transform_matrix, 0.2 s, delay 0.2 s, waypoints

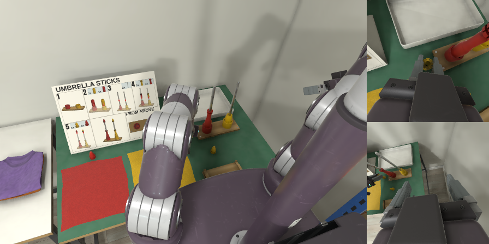R 343 -513 1113, 70 0 -71, 0 -100 0, 94. L 533 -89 821, 62 -36 -70, -51 -86 0, 25. Base. Camera -156 227 1680, 63 -26 -74, -33 -94 5
right matrix: 0.713 0.002 0.701 0.343 -0.001 -1.000 0.003 -0.513 0.701 -0.002 -0.713 1.113; gripper: 0.094
left matrix: 0.603 -0.506 0.616 0.533 -0.354 -0.862 -0.362 -0.089 0.715 0.001 -0.699 0.821; gripper: 0.025
base: 0.000 0.000 0.000

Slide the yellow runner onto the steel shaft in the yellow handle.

right matrix: 0.719 0.004 0.695 0.343 0.004 -1.000 0.001 -0.513 0.695 0.002 -0.719 1.114
left matrix: 0.555 -0.607 0.569 0.476 -0.424 -0.795 -0.434 -0.133 0.716 -0.001 -0.698 0.911; gripper: 0.000
base: 0.001 -0.001 0.000
